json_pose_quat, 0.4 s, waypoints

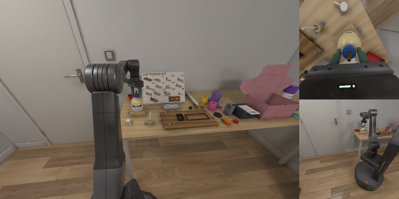R 530 -355 947, 0 0 -100, 88 48 0, 51. Head -34 31. Camera -94 -52 1319, 71 -48 -51, -57 -82 0
{"arm": {"position": [0.530, -0.355, 0.947], "rotation": [0.000, -0.512, -0.859, 0.002], "gripper": 0.051}, "head": [-0.601, 0.539]}

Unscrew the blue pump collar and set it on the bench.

{"arm": {"position": [0.529, -0.356, 0.946], "rotation": [-0.001, -0.816, -0.578, 0.001]}}
